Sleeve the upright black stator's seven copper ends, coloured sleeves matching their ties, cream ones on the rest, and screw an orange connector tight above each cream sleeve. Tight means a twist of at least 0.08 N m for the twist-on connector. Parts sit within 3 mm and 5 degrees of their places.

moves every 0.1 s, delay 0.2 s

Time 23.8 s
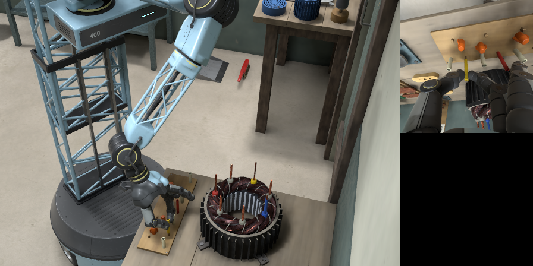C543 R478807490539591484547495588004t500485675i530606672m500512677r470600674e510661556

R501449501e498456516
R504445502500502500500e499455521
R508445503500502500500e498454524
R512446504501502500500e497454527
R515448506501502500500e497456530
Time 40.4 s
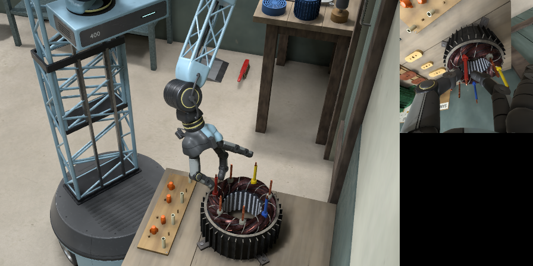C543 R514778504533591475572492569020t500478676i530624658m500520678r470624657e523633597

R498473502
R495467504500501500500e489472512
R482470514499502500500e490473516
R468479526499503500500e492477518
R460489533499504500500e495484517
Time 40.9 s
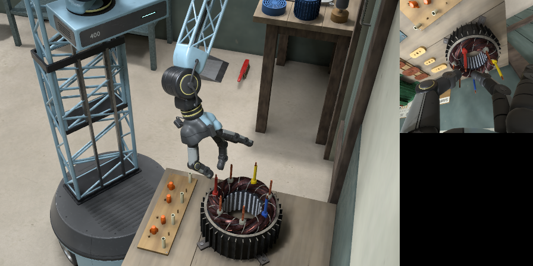C543 R511765507533591474573493568021t500477676i530624658m500521678r470625657e518621602

R458498534499504500500e498494512
R462514531499503500500e507510504
R467528526500503500500e515528496
R475542519500503500500e522545491
R483549512499503500500e523555488
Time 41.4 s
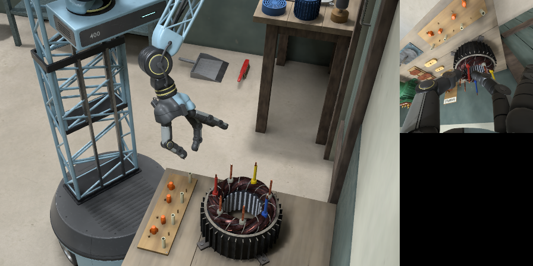C543 R489770524531590470578494563021t500477676i530624658m500521678r470625657e520622606

R490553506499503500500e522559488
R495553503499503500500e518558490
R499548500499503500500e514552494
R500542499499503500500
R501535499
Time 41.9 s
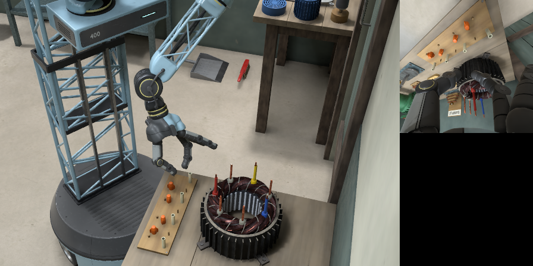C543 R486794526530590467581495559021t500477676i530624658m500521678r470625657e530651601

R501530499
R502523498
R501517499500501500500
R501510499
R500504500
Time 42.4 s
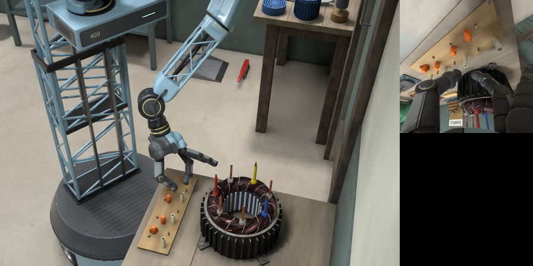C543 R486809526529590466582495557021t500477676i530624658m500521678r470625657e532665598

R500501500
R500500500
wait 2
R501505499
R501511497e502514501
R502516496e502518500
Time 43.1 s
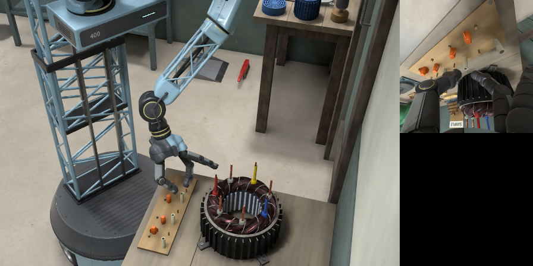C543 R486810525529590466582495557021t500477676i530624658m500521678r470625657e532667598

R502517496499499499500t500502500m500497500e501519497
R502514497t500505500m500494500
R500509499500500500500
R500504500t500505500m500494500
R500501500t500505500m500494500
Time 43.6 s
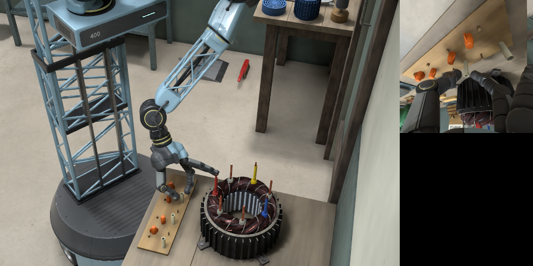C543 R488818524530589466582495557013t500480676i530624658m500517679r470625657e533675597

Rt500505500m500494500
Rt500502499m500496498r500499501
Rt500504498i500498501m500492496r500496504
Rt500507497i500494505m500488494r500493506
R500499500t500507497i500490508r500493506
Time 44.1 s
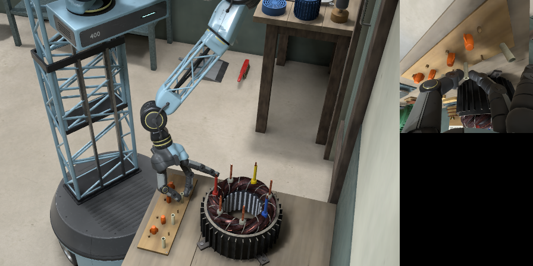C543 R488818524530589466582495557008t500482676i530623658m500513679r470624657e533675597

R500491500t500508497i500492506m500488495r500492506
R500482500i500494504r500492506
R500471500500502500500i500497502r500492506
R500463500500503500500r500492505e497463507
R501454499500504500500t500508497r500492505e495451510
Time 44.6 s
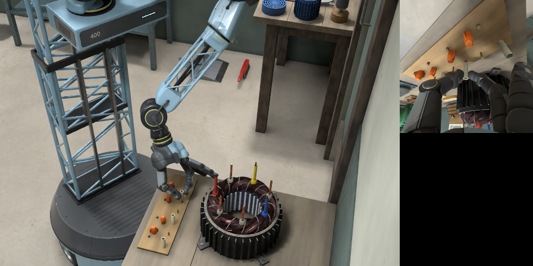C543 R488811524529589466582495556006t500483676i530606672m500512678r470612667e532668598

R502448498500505500500i500503498r500492505e490441510
R504445495500506500500r500492505e486435512
R506445493500507500500e481434513
R511447490500506500500e477435512
R514450486500506500500e473437510
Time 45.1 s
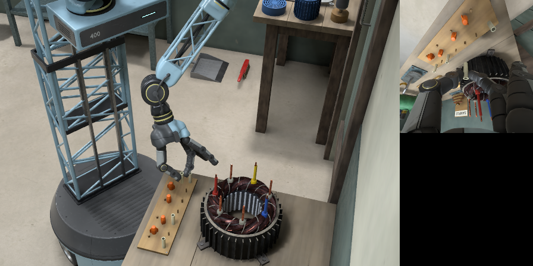C543 R489785522526589463587495548006t500483676i530605672m500513678r470601674e526638603

R519454480500506501500e470442506
R523458475500506501500e468447502
R530466470501506500500e470458494
R534475465501506500500
R538485461500506500500
